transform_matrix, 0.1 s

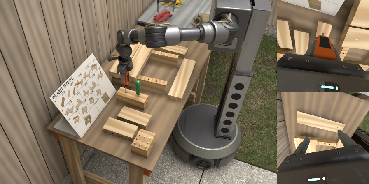R 428 -288 314, 0 -1 -100, -98 -22 0, 95. L 582 333 191, -1 0 -100, -24 -97 0, 42. Base. Camera 261 1587 1338, 14 -70 -70, -98 -19 0
right matrix: 0.220 -0.976 -0.003 0.428 -0.976 -0.220 -0.005 -0.288 0.005 0.004 -1.000 0.314; gripper: 0.095
left matrix: 0.971 -0.238 -0.005 0.582 -0.238 -0.971 -0.003 0.333 -0.004 0.004 -1.000 0.191; gripper: 0.042
base: 0.000 0.000 0.000

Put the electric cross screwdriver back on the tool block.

right matrix: 0.220 -0.976 -0.002 0.428 -0.976 -0.220 -0.005 -0.288 0.004 0.003 -1.000 0.314
left matrix: 0.971 -0.238 -0.004 0.582 -0.238 -0.971 -0.002 0.333 -0.003 0.003 -1.000 0.168; gripper: 0.026
